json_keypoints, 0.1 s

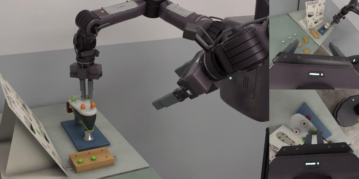R 508 -419 151, 0 0 -100, -83 56 -1, 16. L 457 205 376, 36 -76 -55, -72 -60 36, 110. Base. Camera 809 945 656, -32 -89 -33, -94 34 -1
{"right": {"points": [507.0, -418.5, 270.7, 522.4, -429.0, 150.8, 492.7, -409.1, 150.6]}, "left": {"points": [413.4, 295.6, 442.2, 410.1, 166.0, 399.7, 503.1, 244.0, 353.2]}, "base": [0.0, 0.0, 0.000]}

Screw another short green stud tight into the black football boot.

{"right": {"points": [507.4, -419.3, 270.7, 512.5, -428.3, 150.7, 502.8, -410.8, 150.7]}, "left": {"points": [413.3, 295.1, 442.2, 410.1, 165.5, 399.6, 503.1, 243.6, 353.3]}}
